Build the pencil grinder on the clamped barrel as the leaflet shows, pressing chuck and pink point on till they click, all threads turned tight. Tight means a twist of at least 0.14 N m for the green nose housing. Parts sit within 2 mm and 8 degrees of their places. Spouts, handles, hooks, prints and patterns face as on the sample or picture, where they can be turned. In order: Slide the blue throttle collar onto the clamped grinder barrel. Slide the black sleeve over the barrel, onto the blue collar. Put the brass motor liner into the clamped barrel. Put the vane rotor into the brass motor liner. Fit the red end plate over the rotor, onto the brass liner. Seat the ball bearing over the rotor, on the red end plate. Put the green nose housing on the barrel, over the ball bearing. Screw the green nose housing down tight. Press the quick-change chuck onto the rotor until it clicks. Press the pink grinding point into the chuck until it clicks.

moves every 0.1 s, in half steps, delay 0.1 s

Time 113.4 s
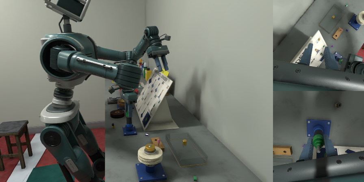C516 R487608504499600500479500598027e491540430 L535552519526588460416499446031e490546596

R503500497496612499500
R503500497496612499500
R503500497496612499500
R503500497496612499500
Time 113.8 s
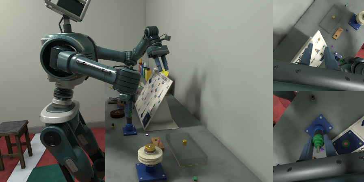C516 R487608504499600500558500581027e490545429 L535552519526588460416499446031e490546596

R503500497498612499500e496514501
R503500497498612499500
R503500497497612501500
R503500497497612501500
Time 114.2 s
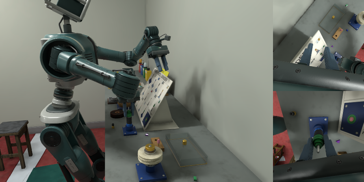C516 R488608504499600500599501513027e489549429 L535552519526588459416499446031e491546596

R503500497497612501500
R503500497497612501500
R503500497498612499500
R503500497498612499500
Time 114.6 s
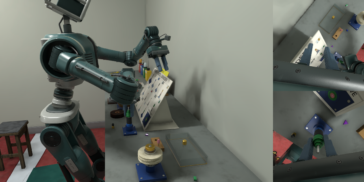C516 R488608504499600500576501436027e487554429 L535552519526588459416499446031e491546596

R503500499498608499500
R503500499498584499500
R503500499498550499500
R503500499498532499500
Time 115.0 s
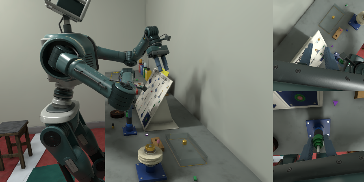C516 R488608504499600500519500402027e485558429 L535552519526588460416499446031e491546596

R503500499498528499500
R503500499498526499500
R503500499498526499500
R503500499498526499500
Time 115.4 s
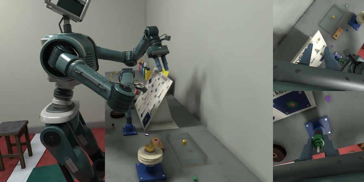C516 R488608504499600500499500400027e484559429 L535552519526588460416499446031e491546596

R503500499498526499500
R503500499498526499500
R503500499498526499500
R503500499498522499500e502498501
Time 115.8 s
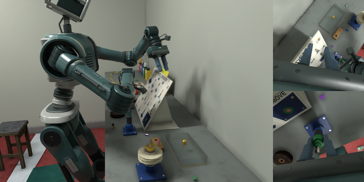C516 R488608504499600500481500402027e483561430 L535552519526588460416499446031e491546596

R503500499498516499500
R503500499498510499500
R503500499500510500500
R503500499500510500500
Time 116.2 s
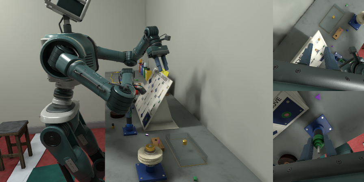C516 R488608504499600500471500404027e483560430 L535552519526588460416499446031e491546596

R500500500500500500500
hold
hold
hold
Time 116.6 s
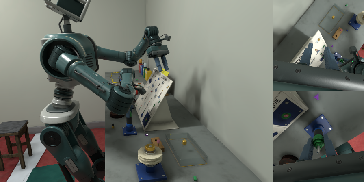C516 R488608504499600500470500405027e483560430 L535552519526588460416499446031e491546596

hold
R500500500500498500511
hold
hold
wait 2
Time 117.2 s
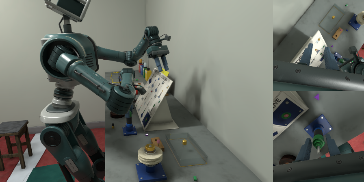C516 R488608504499600500470500405038e483560430 L535552519526588460416499446031e491546596

R500500500500472500500
R500500500500426500500
R500500500500398500500
R500500500502392501500
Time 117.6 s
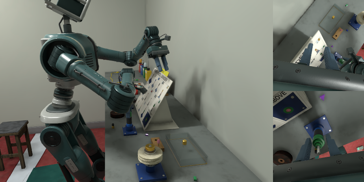C516 R488608504499600500506500400038e485557430 L535552519526588460416499446031e491546596

R500500500502418501500
R500500500500462500500
hold
hold
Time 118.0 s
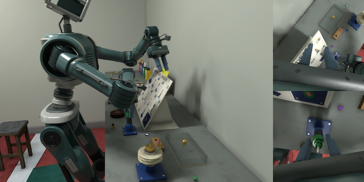C516 R488608504499600500551500414038e486555429 L535552519526588460416499446031e491546596

R501498498 L500498500
R501488498500502500500 L500488500500502500500
R500474500500506500500 L498476499500504500500
R500452500500510500500 L487462500500508500500
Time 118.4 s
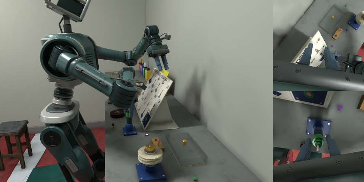C516 R488605504499600500549500413038e486554429 L535550519525588459415499447031e491544595

R501432496500516500500 L474458501502514501500
R507426486500520500500 L450474503502518501500e500480517
R515434476500522500500 L427500503502518501500e494494534
R524460464500520500500 L411524504502518501500
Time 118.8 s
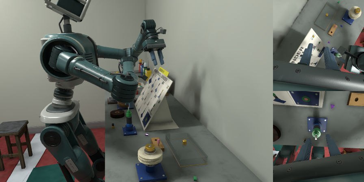C516 R489590501499600500536500407038e488548427 L524545519520588458410500457031e491540599

R530492451500520500500 L404542506502518501500e482524543
R539522440500520500500 L409556505502518501500e479526546
R545542429500520500500 L413566505501518503500e477536541
R548554426500520500500 L418574504501520503500e475548529
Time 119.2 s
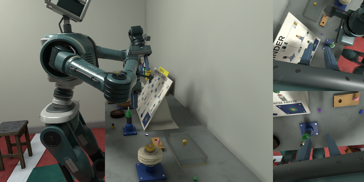C516 R498593488499600500521500402038e480547416 L504556520514589456405500470031e487547607

R547558428500520500500 L425576503501520503500
R543556435498518499500 L428582504501518503500
R535548445498516499500 L432584505502518501500
R524534462500510500500 L437586505500518500500
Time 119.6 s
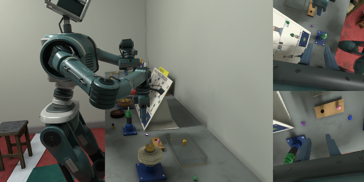C516 R507605474499600500508500400038e471548408 L489573521508589455401500484031e480558613

R514520478500506500500 L439588504500516500500
R506510489 L439590504502518501500
R501504496 L442590502502518501500
L446590502501516503500
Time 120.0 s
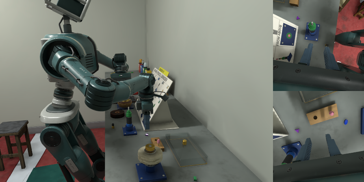C516 R509608471499600500505500400038e470548407 L476593522502590456400500497031e471568617

L447592500501518503500
L455584496502516501500
L465574492500514500500
L479556488500510500500
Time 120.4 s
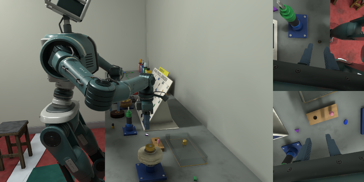C516 R509608471499600500505500400038e470548407 L465611521496590456400499509031e463576619

L493534491500506500500
L498514493
hold
L500500500
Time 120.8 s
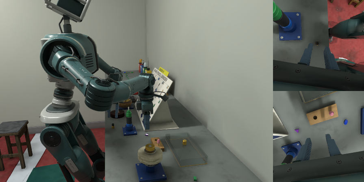C516 R509608471499600500505500400038e470548407 L464616519494590456401499511031e462577617

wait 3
L502500501
hold
L502498501
hold
hold
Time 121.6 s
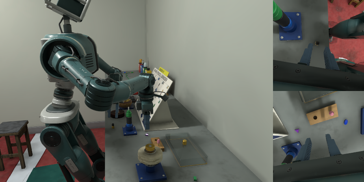C516 R509608471499600500505500400038e470548407 L465616519494590456401499511031e462577618

hold
L501512496
L502524490
L500534483
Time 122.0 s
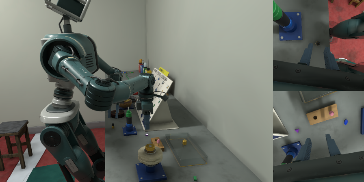C516 R509608471499600500505500400038e470548407 L465618518494590457401499511031e462578617

L499538480
L498534482
L498524489
L498512493
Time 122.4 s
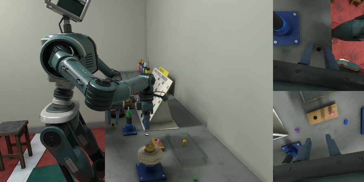C516 R509608471499600500505500400038e470548407 L465625515494590457401499511031e461581614

L501504498
hold
hold
L500500500500500500470
hold
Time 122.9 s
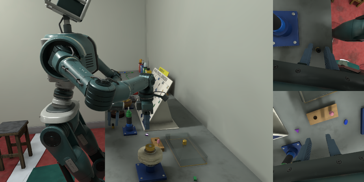C516 R509608471499600500505500400038e470548407 L465626515494590456401499511029e460582613

hold
hold
hold
hold
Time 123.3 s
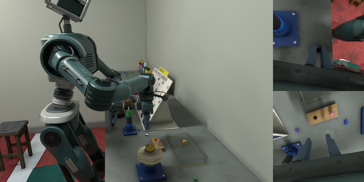C516 R509608471499600500505500400038e470548407 L465626515494590456401499511012e460582613

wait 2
L500488500500498500500
L503474499501496498500
L512452496501492498500
L522434491500488500500
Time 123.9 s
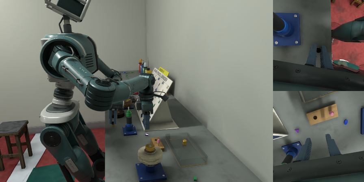C516 R509608471499600500505500400038e470548407 L466620514497590456400500508012e462581613

L534422487500484500500
L544412484500482500500
L549410482502482501500
L552412480500482500500
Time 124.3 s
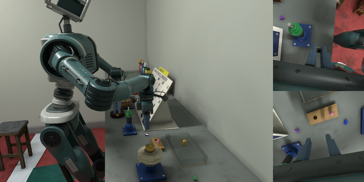C516 R509608471499600500505500400038e470548407 L475602511502590457400500495012e471576606

L551420482500482500500
L547430483500482500500
L540450483500484500500
L531474486501486498500
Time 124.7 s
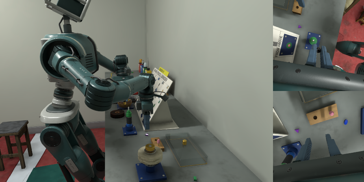C516 R509608471499600500505500400038e470548407 L485587507507590457402499482012e479569599

L518498492501490498500
L508512495498494499500
L501514496
hold
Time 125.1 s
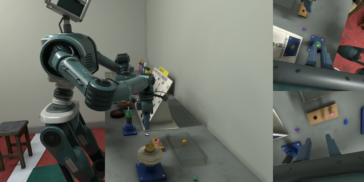C516 R509608471499600500505500400038e470548407 L487587506510590457403500477012e479569598

hold
hold
L500504494
L503508486
L503510486
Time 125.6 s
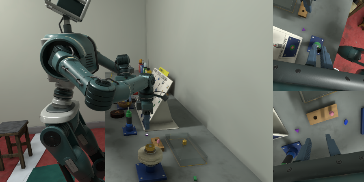C516 R509608471499600500505500400038e470548407 L487589504510590457403500477012e479569596

L503510491
L501512496
L500512500
L500510500
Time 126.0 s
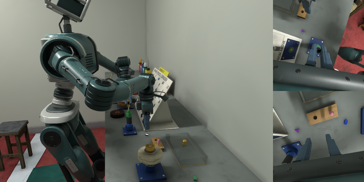C516 R509608471499600500505500400038e470548407 L488591503510590457403500477012e479570596

L500508500
L500506500
hold
hold
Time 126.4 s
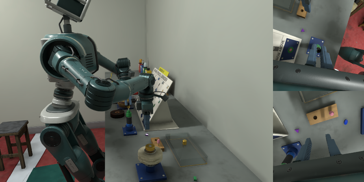C516 R509608471499600500505500400038e470548407 L488592503510590457403500477012e478571596

L500500500
L500504500
L500508500
L500510500
L500510500
L499512502
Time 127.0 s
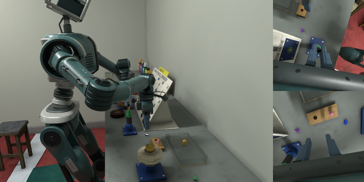C516 R509608471499600500505500400038e470548407 L488594503510590457403500477012e478572597

L499518502
L499522502
L499526502503500503500
L499528502
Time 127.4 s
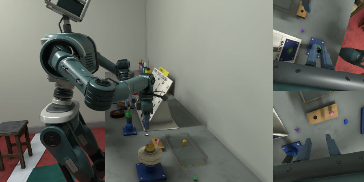C516 R508608471499600500505500400038e470548407 L488594503511589456403500477012e477572597

L499532502
L503500499500500500500
L500502500504500501500
L500502500
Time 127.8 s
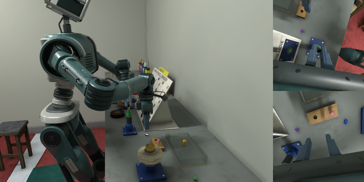C516 R509608471499600500505500400038e470548407 L488594503510589456403500477012e478572597

hold
hold
hold
L499500502503498503500
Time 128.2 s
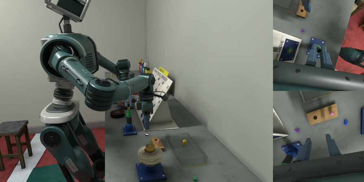C516 R509608471499600500505500400038e470548407 L488594503510589456403500477012e478572597

L499496502
L497496501502500501500
hold
hold
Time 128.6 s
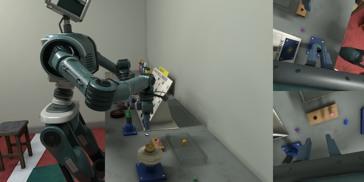C516 R509608471499600500505500400038e470548407 L488594503510590458403500477012e478571596

L500496500
L500500500500500500500
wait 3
L500500500500500500513
hold
hold
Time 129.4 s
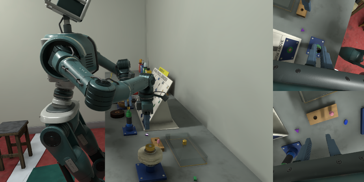C516 R509608471499600500505500400038e470548407 L488594503510590458403500477017e478571596

hold
hold
hold
R501502496501498496494 L499490504500498500500
R506502489501494492500 L500480511500496500500
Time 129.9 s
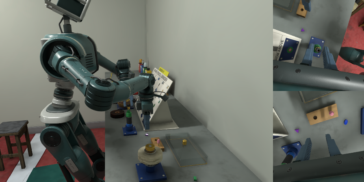C516 R509608471499600500505500400037e469548407 L488594503510590458403500477025e478571596

R509502480503488486500 L506468524498490499500
R513502475504484482500 L516460538496484499500
R515504471506480479500 L532462554496480499500
R518504468504478476500 L548468566496478499500
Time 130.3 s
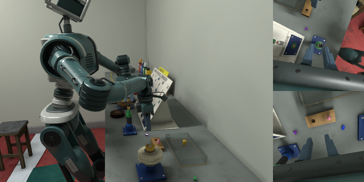C516 R511608466510599503515501401032e463546402 L490586509514589457405500468025e478568603

R517506470504480476500 L557478572496476499500
R517506472507480475500 L559488572496476499500
R516508474506480477500 L553494564496480499500
R514508478506482479500 L544498554498484499500
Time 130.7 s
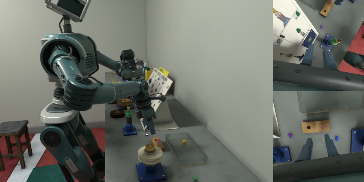C516 R515610460527596510531501405032e453542396 L502582525523588458412499452025e474566616

R510508489504486484500 L531500537498488499500
R508508496502492490500 L518500521499492497500
L509500510
L503500503
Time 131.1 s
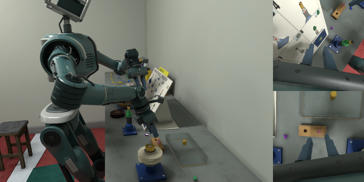C516 R517612458536592515539499408032e450541394 L508582532527587458416500445025e471565620

R500500500500500500500
hold
R502502501
R506512502
R511522504
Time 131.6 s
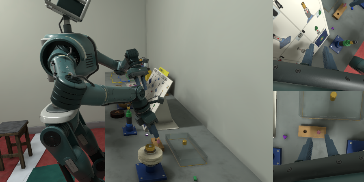C516 R517613458536592515540499408032e450542395 L508582532527587459416500445025e471565620

R517532506
R519538507
R515534505
R511526504
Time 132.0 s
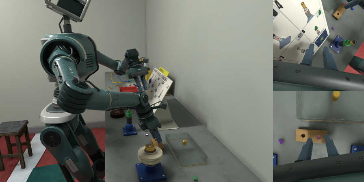C516 R521620459536592515540499408032e454546397 L508582532527587459416500445025e471565620

R506516502
hold
hold
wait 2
R500498500502500501468
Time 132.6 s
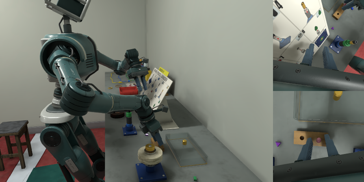C516 R522622459536592515540499408032e455548398 L508582532527587459416500445025e471565620

hold
hold
hold
hold
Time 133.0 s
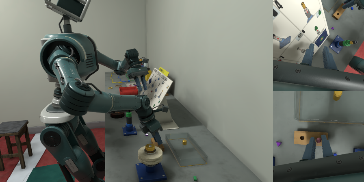C516 R522622459536592516540500408011e454547398 L508582532527587459416500445025e471565620

hold
hold
hold
R500488500
R500474500500498500500
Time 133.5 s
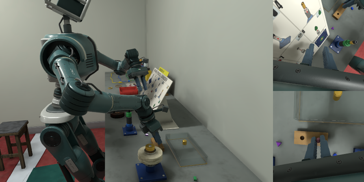C516 R522621459536592516540500408010e454547397 L508582532527587459416500445025e471565620

R500460500498492499500
R499450502498486499500
R499434504500476500500
R495422507500468500500
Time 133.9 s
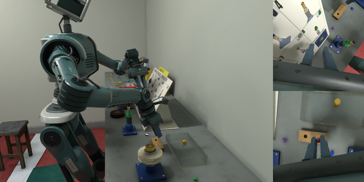C516 R521610460534592519550500413010e453542396 L508582532527587459416500445025e471565620

R486424516500464500500
R476432530500462500500
R468442542500462500500
R462450552499462502500
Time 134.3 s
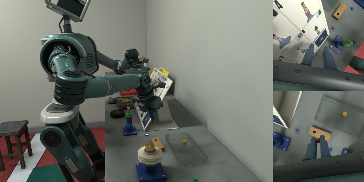C516 R517594466528592527572499430010e452538394 L508582532527587459416500445025e471565620

R455456560500462500500e519492507
R451462565500462500500e524492509
R448466566500462500500
R446468568499462502500
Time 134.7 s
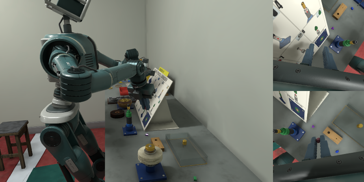C516 R506586479519592534588499453010e457537397 L508582532527587459416500445025e471565620

R445468569499464502500
R448468568500464500500
R449474565500462500500
R453480560500462500500
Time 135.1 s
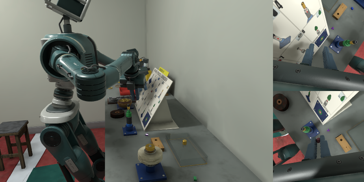C516 R495579494509593537598499480010e468538403 L508582532527587459416500445025e471565620

R461496550500466500500
R470508542500468500500
R482518526500476500500
R494520511500486500500
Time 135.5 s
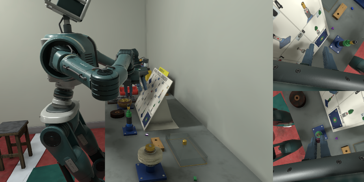C516 R488580503500593538600499503010e475541409 L508582532527587459416500445025e471565620

R499514502
hold
R500500500500500500500
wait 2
R499502504499500502500
